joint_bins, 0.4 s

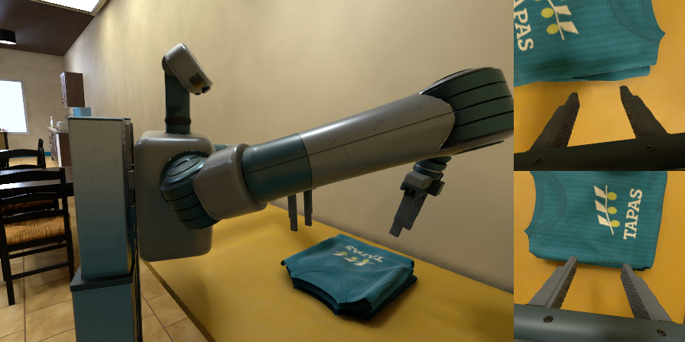R joints 118 37 -119 90 -55 74 -69, 631 -199 1012, -9 22 -97, 93 37 0, 70. L joints 87 29 -78 127 -91 93 29, 464 57 939, 5 -12 -99, -93 -37 -1, 65. Torso joints 640. Base. Camera 6 -746 1293, 33 93 -18, 94 -33 3

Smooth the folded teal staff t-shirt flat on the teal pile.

128 128 128 128 128 128 128 138 117 119 109 137 113 129 147 129 128 128 128 128
